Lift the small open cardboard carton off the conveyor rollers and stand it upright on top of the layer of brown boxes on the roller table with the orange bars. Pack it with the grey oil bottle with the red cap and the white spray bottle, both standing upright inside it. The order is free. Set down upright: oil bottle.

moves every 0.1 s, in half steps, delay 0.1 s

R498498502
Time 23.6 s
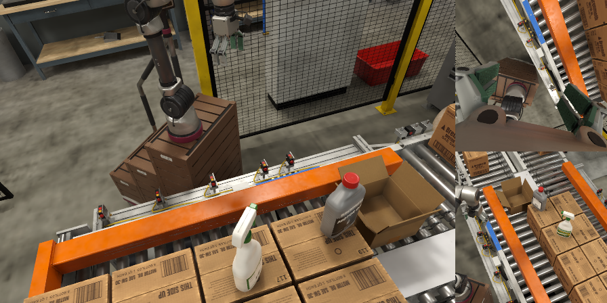C545 R489621487499600500453500412112

R508504500498498500500
R524518497496498500500
R550536494492494500500
R572552491490492500500
R590562488484488501500
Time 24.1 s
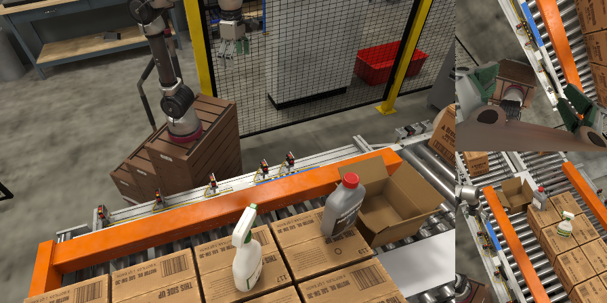C545 R496626485499600497455496411112

R600568488480484501500
R606568488478482501500
R610568488476480499460
R608568486474480499460
R603572484472478499460
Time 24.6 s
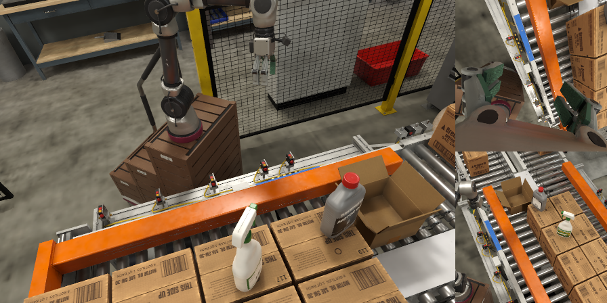C545 R522643482498598480469480407092

R601576480472478499460
R601578480470476499473
R599580480470476499500
R599580480470476499500
R597580478470476499500
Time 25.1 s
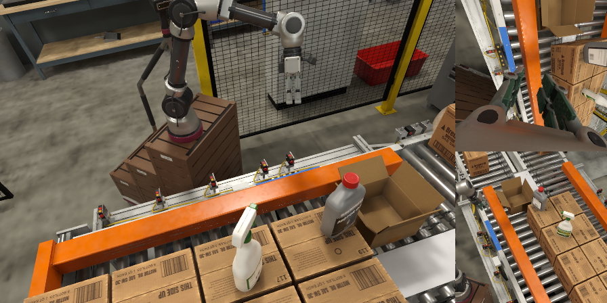C545 R548663476502590457487458410036

R597580478472476501500
R597580478472476501500
R599580478472478499500
R597582478474478499500
R597582476476478499500
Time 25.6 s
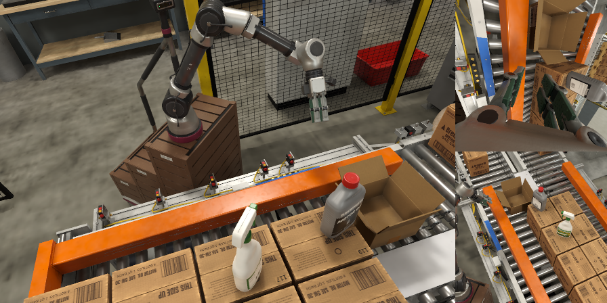C545 R572684470510578438504438422036

R597580476476480499500
R597580476478482499500
R591578476482484499500
R585574475484486499500
R569560477488488498500
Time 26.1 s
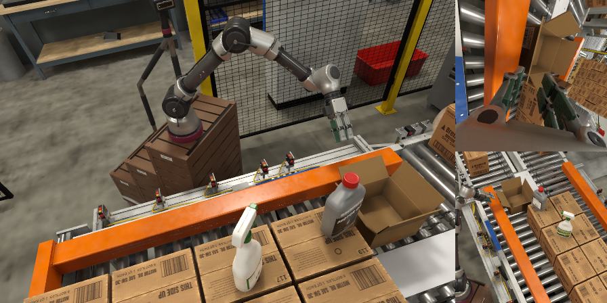C545 R596704464519567428516426435036

R549544480490492498500
R527522487
R512508494
hold
hold
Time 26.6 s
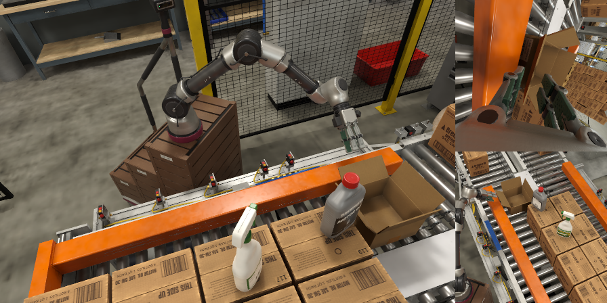C545 R606713461522563425518422440036

hold
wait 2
R496494500
hold
hold
R498496500
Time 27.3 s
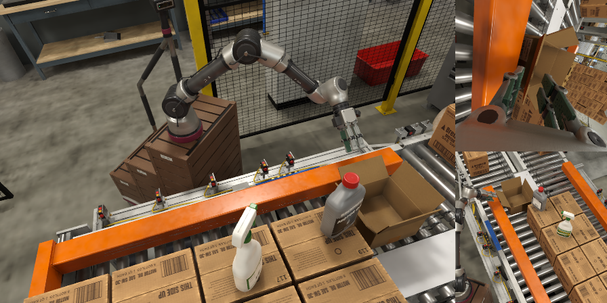C545 R605713460523562425518422440036

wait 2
R502506488
R505516476
R510528458
R514532449
R514538445
R512536451
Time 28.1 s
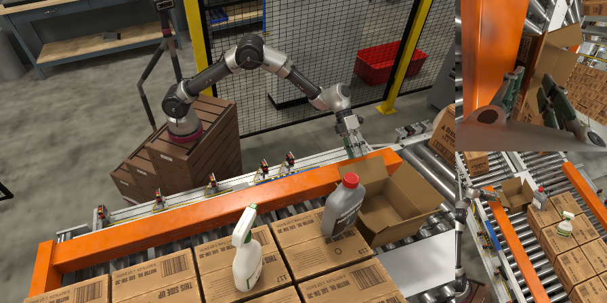C545 R608719452522563425518422440036

R508528462
R507520474
R505510482
R503510486
R502504492
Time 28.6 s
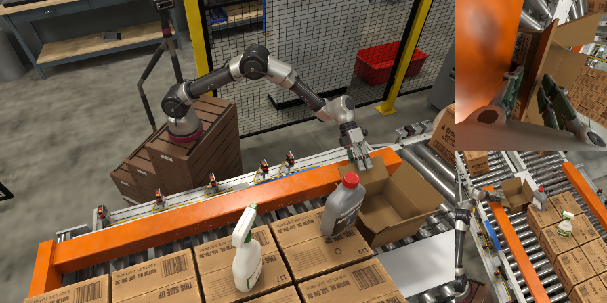C545 R610725444522563425518422440036

hold
hold
R498496500500500500464
hold
hold
hold
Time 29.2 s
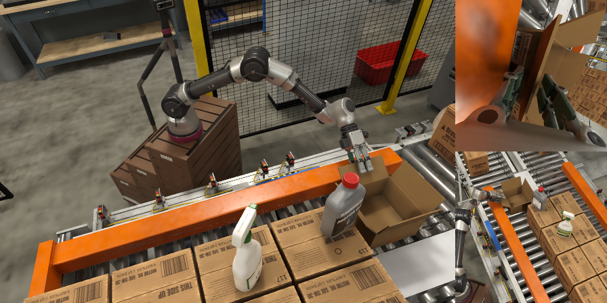C545 R611726443522563425518422440024

hold
hold
hold
hold
R498472502
R498446504
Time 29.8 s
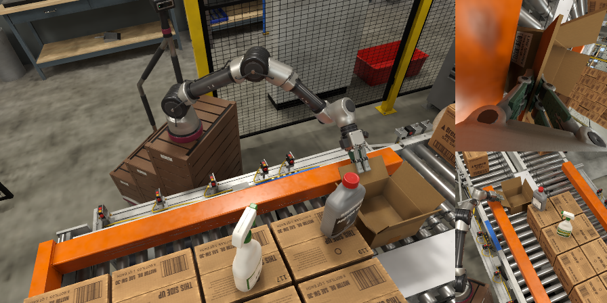C545 R611726443522563426518422440004

R500408508
R503386514
R503364524
R499358534
R490358546
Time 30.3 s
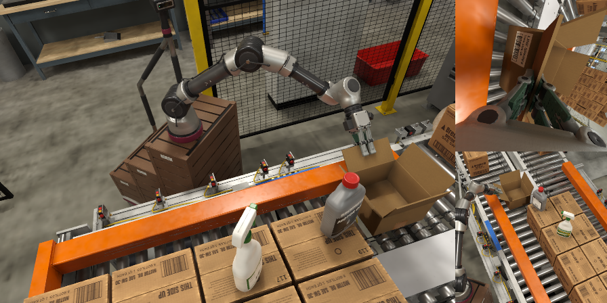C545 R611698447522564426518423439004

R478362557
R456370562
R434380561
R410396552
R392408544
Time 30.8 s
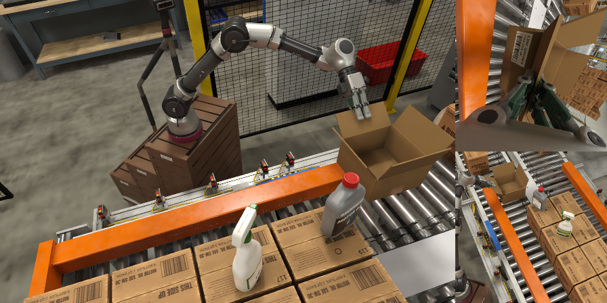C545 R602670460523563426518422440004

R375422531
R369430519
R362438506
R360444498
R357448490
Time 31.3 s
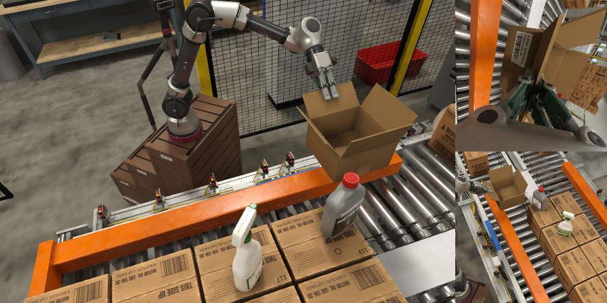C545 R571653466523563426518422440004

R357454482
R357456474
R357460468
R358462464
R358466458
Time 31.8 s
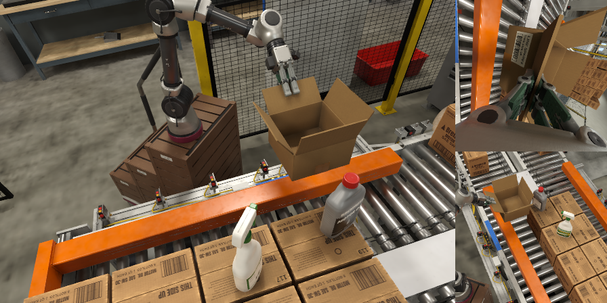C545 R536643461523563426518422440004

R360468452
R362470448
R364472443
R363476437
R367478431496502500500
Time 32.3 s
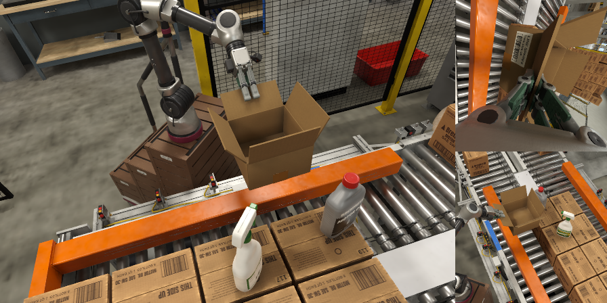C545 R499636446524564427519423439004

R369480427
R373484423
R375486417
R378490411
R380492407
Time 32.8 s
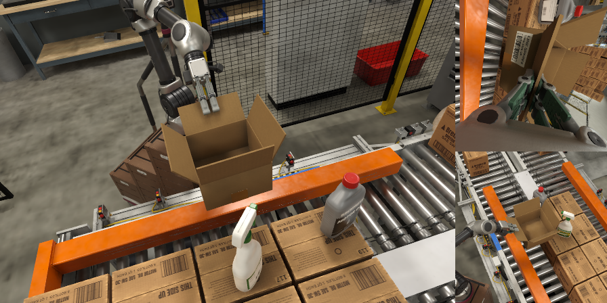C545 R469633426525563427518422440004

R386498401
R390502394
R397508386498504504500
R403512382
R413522377
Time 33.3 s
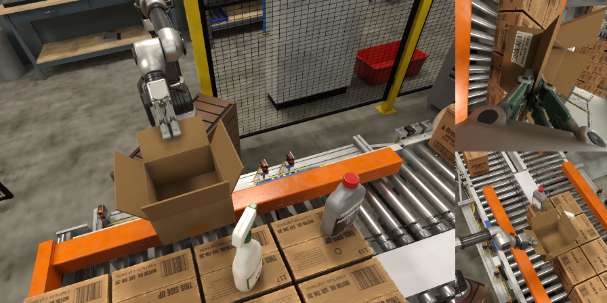C545 R446634403525563427519423440004

R421528375
R435536371
R447542370
R465548379496502500500
R480550393
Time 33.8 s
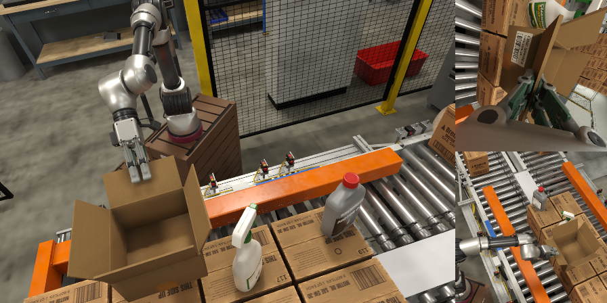C545 R430643371524564427519423439004

R491544420
R498536448
R499518476
hold
hold
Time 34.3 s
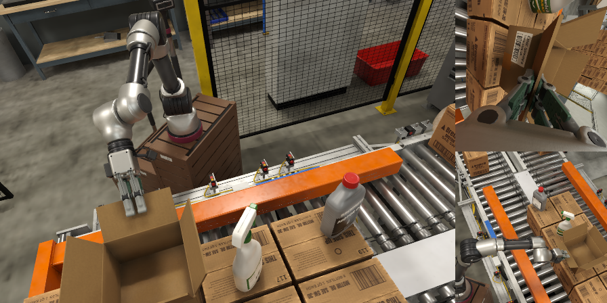C545 R429652356523563426519422440004

hold
hold
hold
R502496506
hold
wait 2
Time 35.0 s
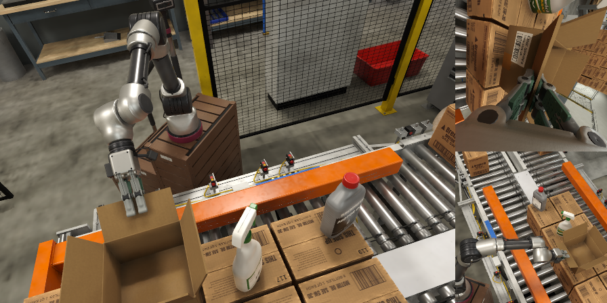C545 R429652356523563426519422440004

R498512502
R498530502
R498548504
R498552504
R498548504
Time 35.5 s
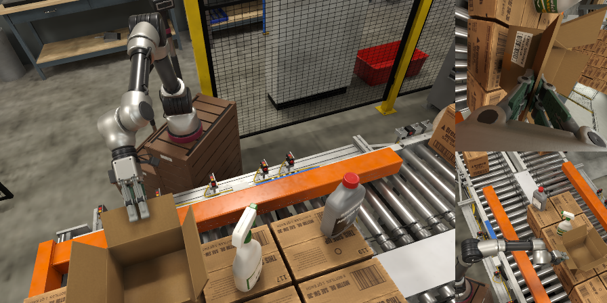C545 R429660356523563426519422440004

R498536502
R498524504
R498516504500500500530
R500506504
hold
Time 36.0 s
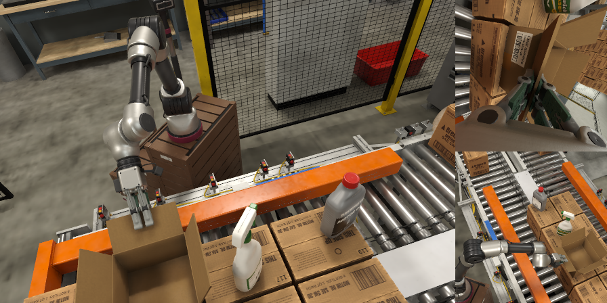C545 R429668356523563426519422440005

R500500502
hold
hold
R498496504
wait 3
R495482520
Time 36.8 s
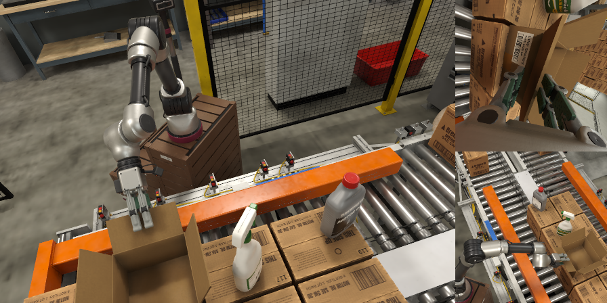C545 R429669356523563426519422440036

R492464538
R506436554498502498500
R528418557500502498529
R560406552500504496500
R582404543498506492500
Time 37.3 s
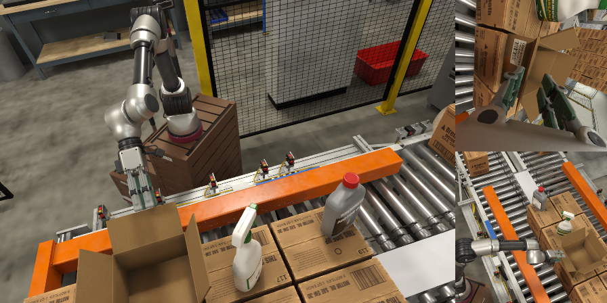C545 R432656366523562425517422440036

R601412532496510488500
R605416526495514484500
R605430518493518478500
R599440514491522474500
R588452510491524472500
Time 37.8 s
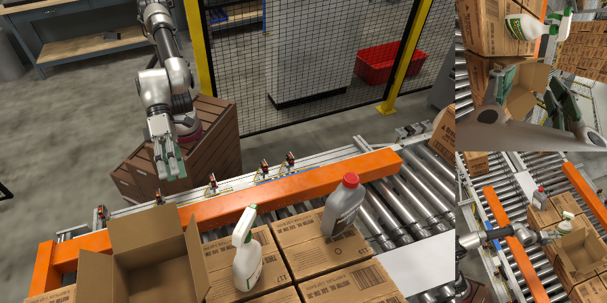C545 R458635372520556419497418443065

R576462509491524470500
R566472505489522470500
R560480504489522470500
R558482502489524468500
R556484500489528464500
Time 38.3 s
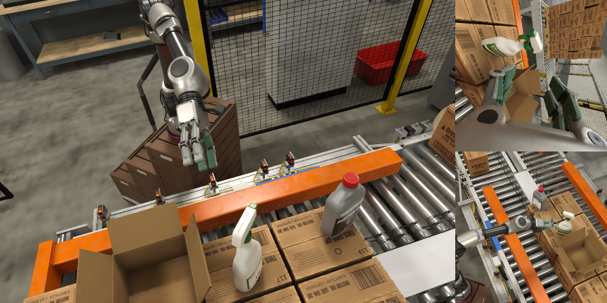C545 R474629373515546412469418452065

R556486500488530462500
R556488498486532461500
R554490496486534459500
R552494494486534459500
R548496492486534459500
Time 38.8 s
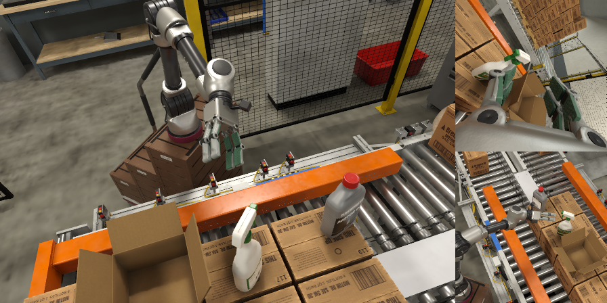C545 R488627372502533406433430474065

R546502492488534460500
R544506488488534460500
R541508486488534460500
R539512484486534461500
R537514482486534461500
